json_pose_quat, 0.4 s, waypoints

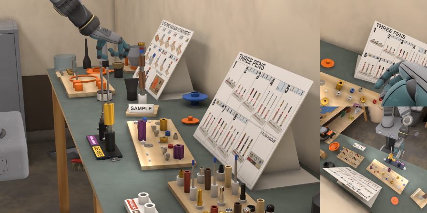R 451 291 1039, 14 28 -95, 92 -40 2, 20, tips 14 16 91, 14 62 92, 5 36 62. Base. Camera 144 -1222 1339, 27 92 -28, 96 -29 -1
{"arm": {"position": [0.451, 0.291, 1.039], "rotation": [0.080, -0.824, -0.543, -0.140], "gripper": 0.020, "thumb": [0.014, 0.016, 0.091], "index": [0.014, 0.062, 0.092], "middle": [0.005, 0.036, 0.062]}, "base": [0.000, 0.000, 0.000]}

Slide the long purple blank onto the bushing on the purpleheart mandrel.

{"arm": {"position": [0.479, 0.267, 1.014], "rotation": [0.120, -0.664, -0.729, -0.115], "thumb": [0.013, 0.016, 0.091], "index": [0.013, 0.062, 0.091], "middle": [0.005, 0.037, 0.062]}}
